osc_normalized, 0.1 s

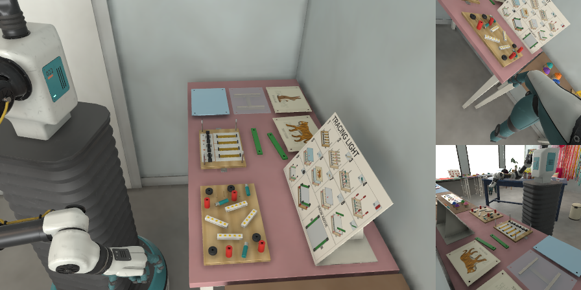R 412 -355 116, 2 1 -100, 78 63 3, 96, tips 15 -12 123, 24 105 124, 6 106 125, -10 40 70, -21 39 62. Base. Camera 712 -760 906, -17 76 -62, 98 22 1

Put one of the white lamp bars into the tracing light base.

[0.000, 0.000, 0.000, 0.000, 0.000, 0.000, -1.00, 0.000, 0.000, 0.000, 0.000, 0.000, 0.000, 0.000, 0.000, 0.000, 0.001, -0.002, -0.006, -0.002, 0.002, -0.011, 0.000, 0.000, 0.003]
